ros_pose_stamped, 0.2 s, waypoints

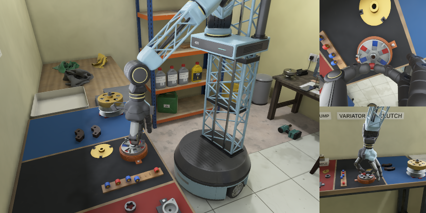R 813 320 62, 11 7 -99, -66 -74 -13, 7, tips 0 -18 158, 30 100 173, 0 12 161, -30 100 173. Camera 1139 996 616, -48 -74 -47, -83 55 -2
pose: {position: {x: 0.8128, y: 0.3203, z: 0.0621}, orientation: {x: -0.932, y: 0.356, z: -0.037, w: 0.054}}
gripper: {position: 0.0070}
thumb: {thumb_x: 0.0000, thumb_y: -0.0181, thumb_z: 0.1582}
index: {index_x: 0.0303, index_y: 0.0997, index_z: 0.1733}
middle: {middle_x: 0.0000, middle_y: 0.0122, middle_z: 0.1605}
ring: {ring_x: -0.0303, ring_y: 0.0997, ring_z: 0.1734}

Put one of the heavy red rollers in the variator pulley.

pose: {position: {x: 0.8113, y: 0.3198, z: 0.0542}, orientation: {x: -0.933, y: 0.355, z: -0.037, w: 0.054}}
gripper: {position: 0.0000}
thumb: {thumb_x: 0.0000, thumb_y: -0.0154, thumb_z: 0.1567}
index: {index_x: 0.0303, index_y: 0.0998, index_z: 0.1733}
middle: {middle_x: 0.0000, middle_y: 0.0068, middle_z: 0.1575}
ring: {ring_x: -0.0303, ring_y: 0.0998, ring_z: 0.1734}
